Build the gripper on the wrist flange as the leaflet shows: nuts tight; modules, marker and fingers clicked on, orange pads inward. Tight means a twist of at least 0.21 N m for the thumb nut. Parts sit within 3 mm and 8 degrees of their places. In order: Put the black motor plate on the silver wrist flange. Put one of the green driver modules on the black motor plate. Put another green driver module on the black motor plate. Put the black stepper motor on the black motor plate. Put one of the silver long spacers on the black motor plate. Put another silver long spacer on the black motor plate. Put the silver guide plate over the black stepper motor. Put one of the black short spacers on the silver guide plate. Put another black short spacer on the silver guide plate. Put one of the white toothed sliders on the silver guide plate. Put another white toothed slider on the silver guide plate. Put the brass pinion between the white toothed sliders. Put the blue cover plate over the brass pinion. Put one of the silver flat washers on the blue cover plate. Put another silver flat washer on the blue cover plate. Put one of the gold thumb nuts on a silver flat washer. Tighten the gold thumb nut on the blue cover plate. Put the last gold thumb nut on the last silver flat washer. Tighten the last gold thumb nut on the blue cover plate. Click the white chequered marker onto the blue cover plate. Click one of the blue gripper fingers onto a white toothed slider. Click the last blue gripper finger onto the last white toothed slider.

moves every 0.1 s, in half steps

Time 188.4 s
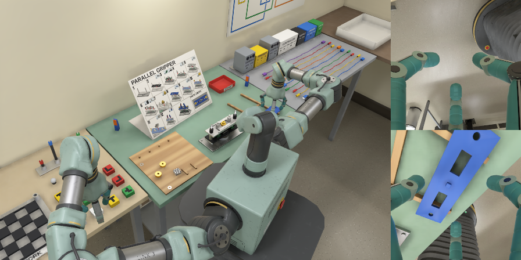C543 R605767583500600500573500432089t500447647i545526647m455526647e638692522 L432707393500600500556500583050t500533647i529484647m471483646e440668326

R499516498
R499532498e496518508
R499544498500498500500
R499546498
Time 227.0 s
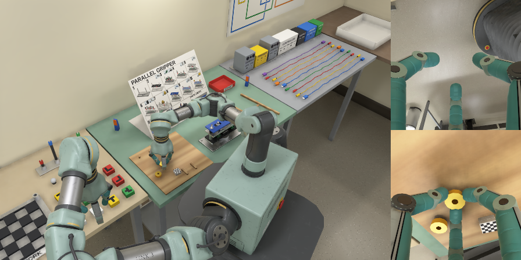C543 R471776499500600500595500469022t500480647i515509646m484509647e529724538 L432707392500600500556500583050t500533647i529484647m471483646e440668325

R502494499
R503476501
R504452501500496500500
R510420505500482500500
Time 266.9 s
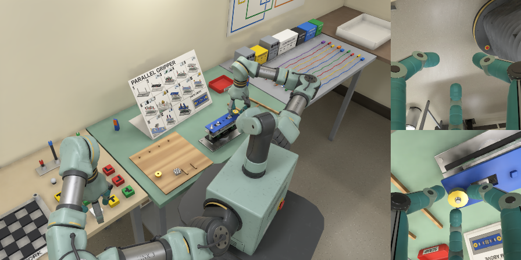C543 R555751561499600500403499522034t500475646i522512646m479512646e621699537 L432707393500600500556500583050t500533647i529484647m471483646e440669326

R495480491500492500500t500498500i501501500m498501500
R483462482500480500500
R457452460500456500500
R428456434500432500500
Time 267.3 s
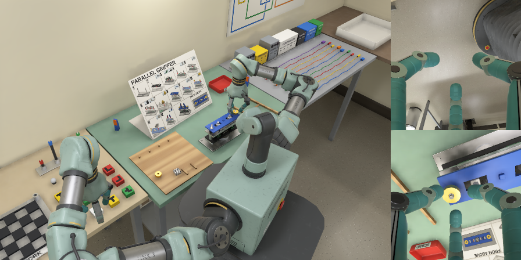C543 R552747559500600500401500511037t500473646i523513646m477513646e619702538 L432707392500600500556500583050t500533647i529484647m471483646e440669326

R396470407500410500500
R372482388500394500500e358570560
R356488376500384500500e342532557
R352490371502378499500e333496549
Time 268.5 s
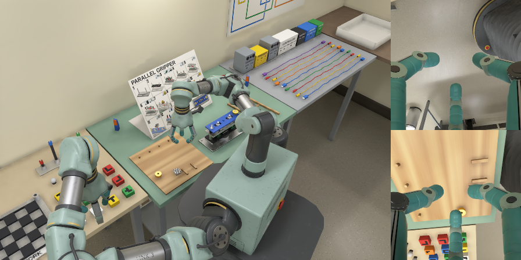C543 R489745504501600500515500401037t500473646i523513646m477513646e545707547 L432707392500600500556500583050t500533647i529484647m471483646e440668326

R366548381499382503500
R380564393499388503500
R405578416501400502500
R432586439501414502500
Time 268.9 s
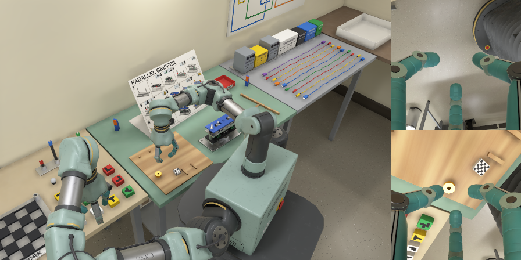C543 R472755488501600500566499425037t500473646i523513646m477513646e523708537 L431707392500600500556500583050t500533647i529484647m471483646e440668326

R460582463499434503500
R479570482499452503500
R493546492
hold
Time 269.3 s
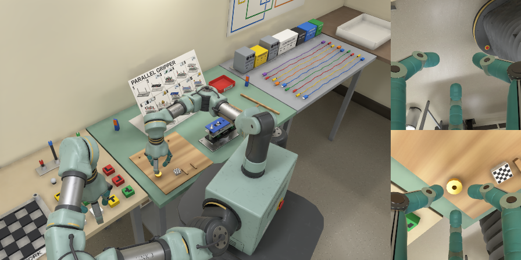C543 R468765485500600500583500444037t500473646i523513646m477513646e518713533 L432707392500600500556500583050t500533647i529484647m471483646e440668326

hold
R502502499500498500500
hold
hold
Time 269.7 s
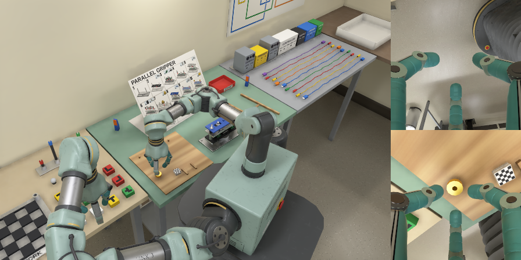C543 R467766484500600500584500446037t500473646i523513646m477513646e518713533 L432707392500600500556500583050t500533647i529484647m471483646e440668325

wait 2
R503496501
R503496503
R503494503
hold
R503496503
hold
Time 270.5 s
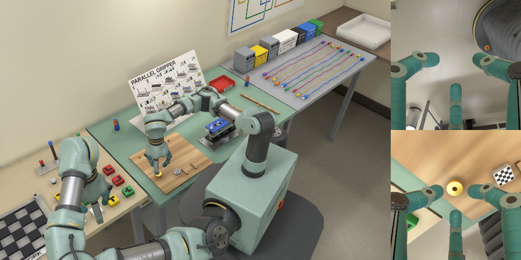C543 R467766485500600500584500446037t500473646i523513646m477513646e518713533 L432707392500600500556500583050t500533647i529484647m471483646e440668326

R503498501
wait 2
R501512497e499520498
R501526496501502502500
R501542496
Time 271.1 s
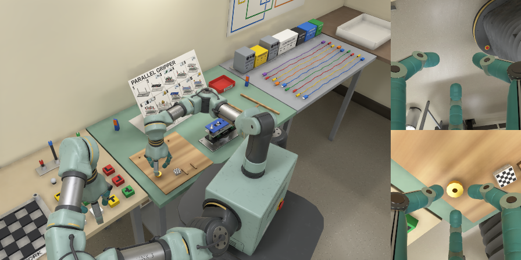C543 R467768485500600500584500445037t500473646i523513646m477513646e518715533 L432707392500600500556500583050t500533647i529484647m471483646e440669326

R501548496
R501546497
R502538499
R502524499
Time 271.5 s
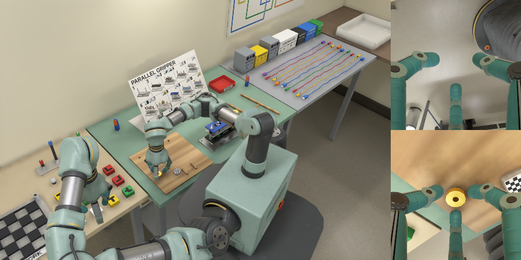C543 R467775484500600500583500445037t500473646i523513646m477513646e518720532 L432707392500600500556500583050t500533647i529484647m471483646e440669326

hold
hold
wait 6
R504500499
hold
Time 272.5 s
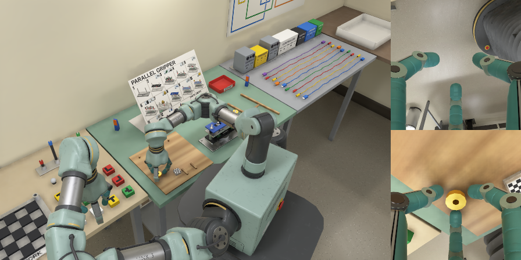C543 R467776484500600500583500445037t500473646i523513646m477513646e518721532 L432707392500600500556500583050t500533647i529484647m471483646e440669326

hold
R502498499
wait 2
Rt500504500i496498500m504498500
hold
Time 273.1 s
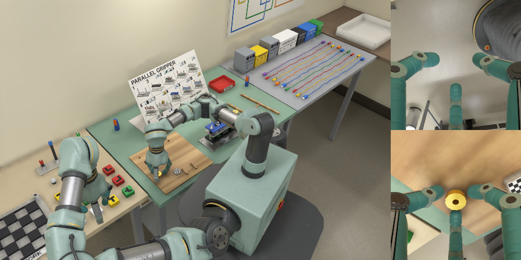C543 R467776484500600500583500445034t500475646i522512646m478512646e518721532 L432707392500600500556500583050t500533647i529484647m471483646e440669326

Rt500504500i496498500
Rt500504500i496498500m504498500
Rt500504500i496498500m504498500
Rt500504500i496498500m504498500
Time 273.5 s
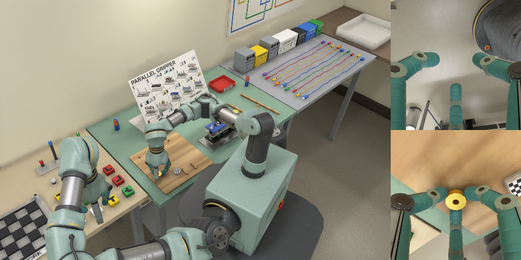C543 R467776484500600500583500445025t500479647i518510647m483510647e518721532 L432707392500600500556500583050t500533647i529484647m471483646e440669326

Rt500499500i498499500m504498500
R503498501t500502499i497498498m503498498
Rt500506497i491495496m508495496
Rt500511495i487493493m512493493
Rt500511495i486493493m513493493
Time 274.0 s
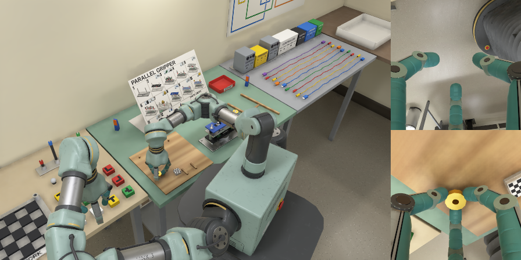C543 R467776484500600500583500445022t500480646i517509646m484509646e518721532 L432707392500600500556500583050t500533647i529484647m471483646e440669326

Rt500510496
Ri487492493m512494494
hold
hold
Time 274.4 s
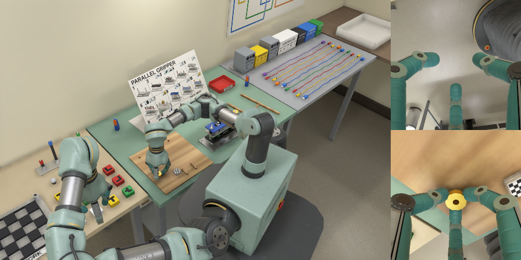C543 R467776484500600500583500445021t500481646i516509646m484509646e518721532 L432707392500600500556500583050t500533647i529484647m471483646e440669326

R503476501
R504452501500496500500
R510418505500476500500
R520392514500450500500
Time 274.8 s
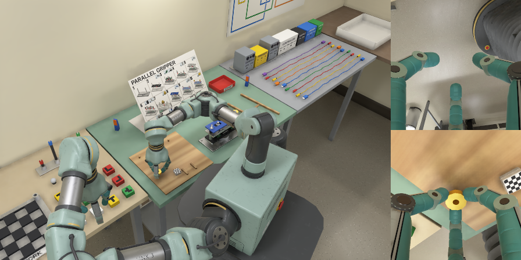C543 R467771484500600500585500447021t500481646i516509646m484509646e518718533 L432707392500600500556500583050t500533647i529484647m471483646e440669326

R544376536500422500500
R571374558500404500500
R600390582500392500500
R621414600500388500500
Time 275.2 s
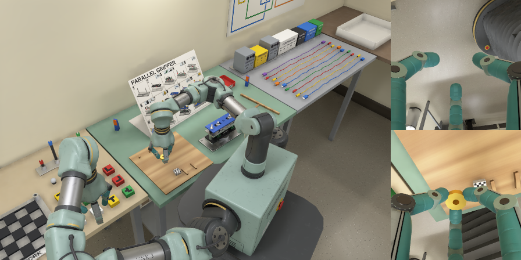C543 R475754491499600500599501487021t500481646i516509646m484509646e526702539 L431707392500600500556500583050t500533647i529484647m471483646e440669326

R636440612499384498500
R642462618499384498500
R645480619499384498500
R645490619500384500500
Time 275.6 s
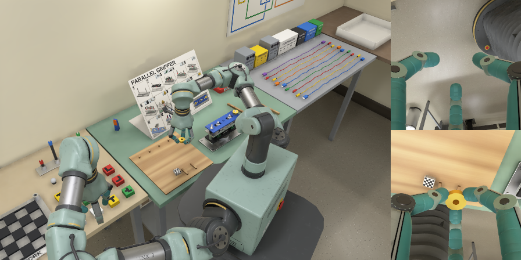C543 R495746509500600500590500544021t500481646i516509646m484509646e553693548 L432707392500600500556500583050t500533647i529484647m471483646e440669326

R641496614500388500500
R632496607500396500500
R615498594500408500500i487491493m512495494
R598498580499422498500
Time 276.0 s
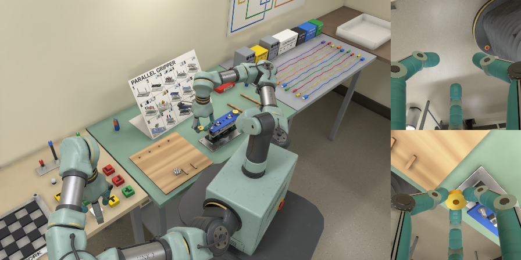C543 R514746526499600499554501584021t500481646i516509646m484509646e581693550 L432707392500600500556500583050t500533647i529484647m471483646e440669326

R577498562499438498500
R559498547501454497500
R538498529502472499500
hold
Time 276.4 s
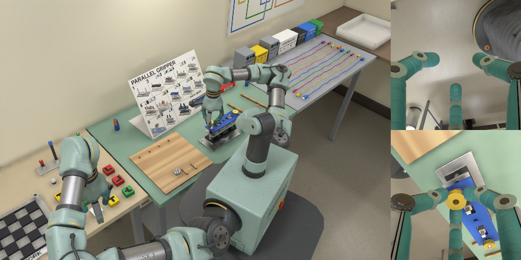C543 R524746534500600499528501596021t500481646i517509646m485509646e593694548 L432707392500600500556500583050t500533647i529484647m471483646e440669326

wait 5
R501496497
hold
R501496496
hold
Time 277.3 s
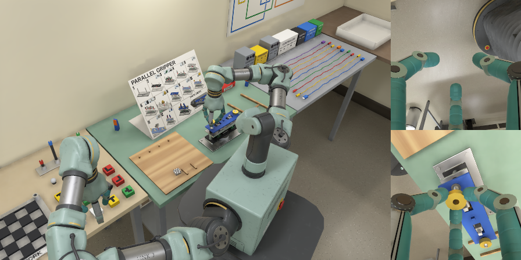C543 R525746535500600500526500597021t500481646i517509646m485509645e594695548 L432707392500600500556500583050t500533647i529484647m471483646e440669326

hold
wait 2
R502500499
R503502501
R503506501
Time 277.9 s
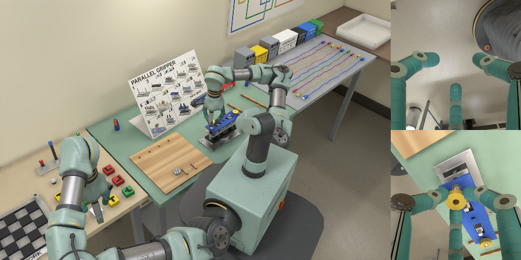C543 R525746535500600500526500597021t500481646i517509646m485509645e594695548 L432707392500600500556500583050t500533647i529484647m471483646e440669326

R504510501
R504512499
R504514499
R502514499
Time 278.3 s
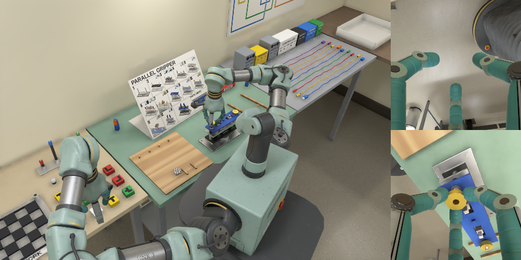C543 R526748535500600500526500597021t500481646i517509646m485509645e594695548 L432707392500600500556500583050t500533647i529484647m471483646e440669326

R502514499
R501514497
R501512497m511496495
hold
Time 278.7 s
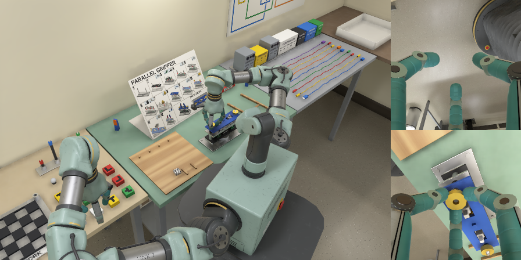C543 R526751535500600500526500597021t500481646i517509646m485509645e595696548 L432707392500600500556500583050t500533647i529484647m471483646e440669326

hold
hold
R502498499500548500500
R502498499500598500500t500514494i480488488m517492491
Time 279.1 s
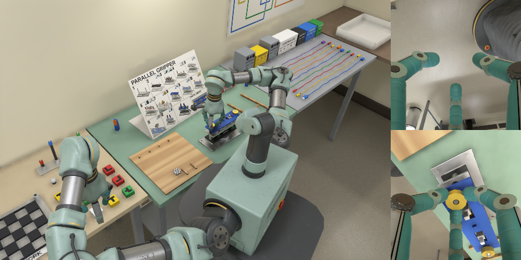C543 R525751535500600500528500596021t500481646i517509646m485509646e595697548 L432707392500600500556500583050t500533647i529484647m471483646e440669326

R502498499500642500500t500515493i479488487m518491490
R500498500500662500500i478488487m518490490
R500498500500670500500
R500498500500672500500t501516492
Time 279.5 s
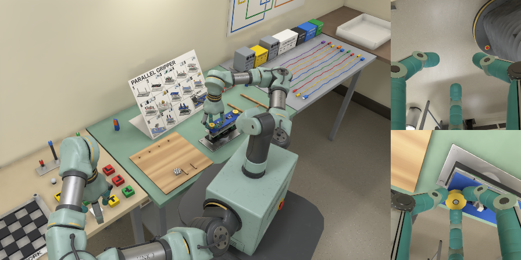C543 R525751535500600500586500551021t500481646i517508646m485508645e594699548 L432707392500600500556500583050t500533647i529484647m471483646e440669326

R500498500500674500500m518491490
R500498500502674499500i479488487
R501498502502674499500
R501496502502674499500e492508503
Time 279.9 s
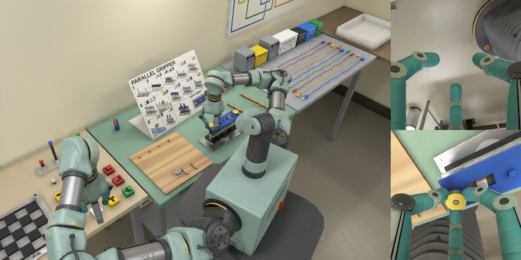C543 R525751535500600500594500465021t500481646i516509646m485508646e594701548 L432707392500600500556500583050t500533647i529484647m471483646e440669326

R503496501500674500500
R503496501500674500500
R503496501500674500500
R503496501500674500500
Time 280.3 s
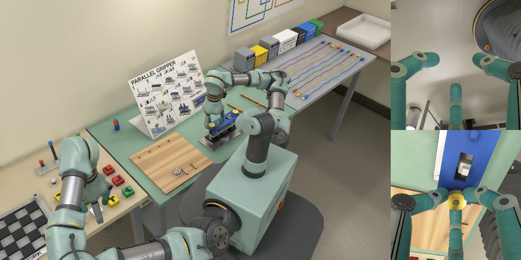C543 R525751535500600500532500405021t500482645i516509646m484509646e593702549 L432707392500600500556500583050t500533647i529484647m471483646e440669326

R504496499500674500500
R504496499500674500500e496510501
R504496499500674500500
R504496499500674500500
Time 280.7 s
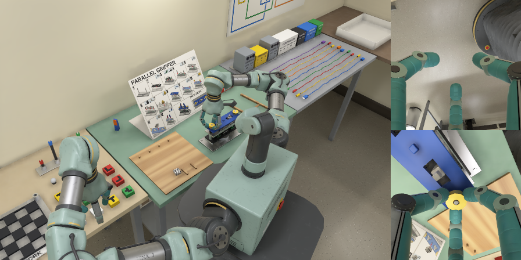C543 R525751535500600500447500415021t500482645i516509646m485509646e593704549 L432707392500600500556500583050t500533647i529484647m471483646e440669326

R504496499500674500500
R504496499499668498500
R503496497499636498500t501514493m520491489
R503496497500600500500
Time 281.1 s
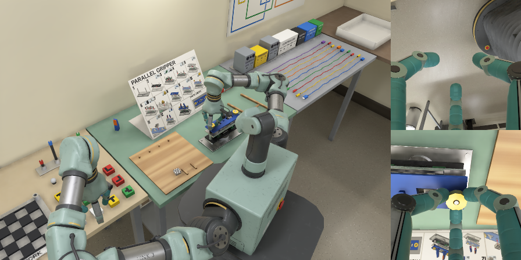C543 R525751535500600500401500485021t500482645i516509646m485509646e593706549 L432707392500600500556500583050t500533647i529484647m471483646e440669326

R503496497500570500500
R503494497500554500500
R501496497500548500500
R501496497500546500500
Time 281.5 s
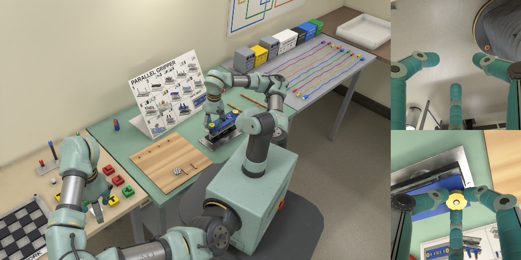C543 R525751535500600500402500519021t500482645i517509646m485509646e592707549 L432707393500600500556500583050t500533647i529484647m471483646e440669326

R501494497500544500500e492516501
R501494497500540500500e484532501
R501496497500528500500
hold
